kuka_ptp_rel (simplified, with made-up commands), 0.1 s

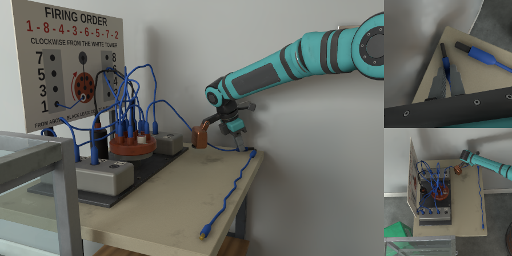R joints 55 24 85 -25 74 -67, 454 -724 820, -35 -22 -91, -35 93 -9, 10. Camera 571 387 1142, 5 -97 -22, -100 -5 0

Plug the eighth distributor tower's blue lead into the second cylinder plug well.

PTP_REL {A1 0.39, A2 -0.77, A3 -0.53, A4 1.90, A5 0.05, A6 -0.52}
GRIP(0.0)
